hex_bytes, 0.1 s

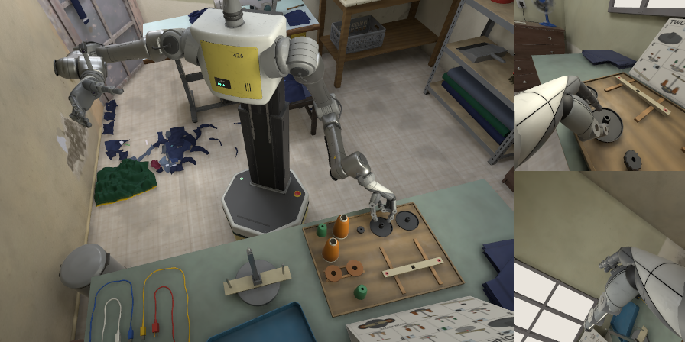R -469 498 653, 82 -8 -57, -57 5 -82, 104, tips 9 -10 133, 25 112 135, 7 113 135, -11 113 131. L 379 1061 568, -8 73 -68, -99 0 12, 16, tips 15 -28 134, 17 -73 136, 7 -47 80, -11 -43 71. Base. Camera 1104, -7 79 61, 100 9 0

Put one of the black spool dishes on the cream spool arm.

8008008008008008000008008008008008008008008008008008008007F97F7842800800800E5880F7A47F38018637F48018057EE8008007EF800800800
